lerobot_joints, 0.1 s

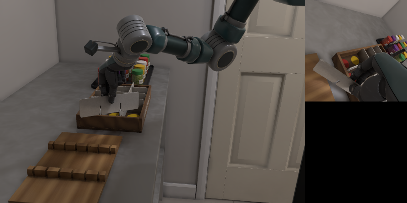R joints 20 14 -44 103 -16 -109 88, 482 -85 124, 1 -2 -100, 61 -79 3, 0, tips 15 41 124, 24 53 125, 6 54 125, -10 42 56, -22 42 51. Torso joints 872. Base. Camera 283 761 446, 9 -93 -36, -99 -10 3
{"j1.pos": 19.9, "j2.pos": 13.8, "j3.pos": -44.4, "j4.pos": 102.6, "j5.pos": -16.0, "j6.pos": -109.4, "j7.pos": 87.5, "grip.pos": 0, "thumb_x.pos": 14.8, "thumb_y.pos": 40.6, "thumb_z.pos": 123.7, "index_x.pos": 24.1, "index_y.pos": 53.4, "index_z.pos": 124.9, "middle_x.pos": 5.6, "middle_y.pos": 53.5, "middle_z.pos": 125.2, "ring_x.pos": -10.3, "ring_y.pos": 42.1, "ring_z.pos": 56.2, "little_x.pos": -22.1, "little_y.pos": 42.3, "little_z.pos": 50.9, "t1.pos": 871.7, "forward.pos": 0.0, "left.pos": 0.0, "turn_left.pos": 0.0}

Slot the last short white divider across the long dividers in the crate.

{"j1.pos": 20.4, "j2.pos": 13.9, "j3.pos": -41.2, "j4.pos": 100.5, "j5.pos": -16.5, "j6.pos": -112.8, "j7.pos": 92.1, "grip.pos": 0, "thumb_x.pos": 16.9, "thumb_y.pos": 57.5, "thumb_z.pos": 117.1, "index_x.pos": 22.0, "index_y.pos": 45.0, "index_z.pos": 121.4, "middle_x.pos": 5.4, "middle_y.pos": 45.4, "middle_z.pos": 121.1, "ring_x.pos": -10.1, "ring_y.pos": 41.9, "ring_z.pos": 56.5, "little_x.pos": -21.7, "little_y.pos": 42.3, "little_z.pos": 50.7, "t1.pos": 872.0, "forward.pos": -0.2, "left.pos": -0.1, "turn_left.pos": 0.0}
